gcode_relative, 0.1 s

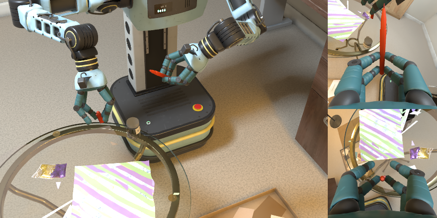R 518 -410 744, 50 -4 -86, -37 -92 -17, 31, tips 19 -23 131, 19 24 131, -19 12 129, -19 -12 128. L 466 -177 771, -22 -75 -63, -93 -4 38, 3, tips 19 10 130, 19 -10 131, -19 -11 130, -19 9 130. Camera 1339 -566 1550, -66 29 -69, 40 92 0

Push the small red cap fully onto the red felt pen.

T1 G91 G1 X1.0 Y11.2 Z13.3 A3.3 B0.2 C2.4 S30.8
T2 G91 G1 X0.0 Y0.0 Z0.0 A0.0 B0.0 C0.0 S0.0
T2 M100 (middle) 0.0 0.1 -1.1
T2 M100 (ring) 0.0 1.1 0.0
